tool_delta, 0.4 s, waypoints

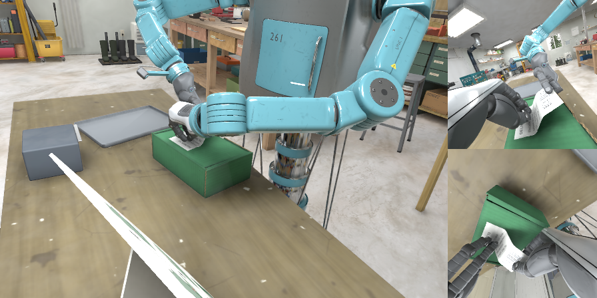R -25 285 716, 57 10 -81, 26 92 30, 0, tips 17 38 125, 17 51 125, 6 45 63. L -65 311 662, -2 83 56, 81 34 -48, 0, tips 15 -41 124, 22 -51 125, 4 -49 125. Base. Camera 404, 3 46 89, 100 -6 0

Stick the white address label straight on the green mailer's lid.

R498496499506502481510t499489499i499518499m500499505 L508506509t501497499i499503499m500500500 B500500500
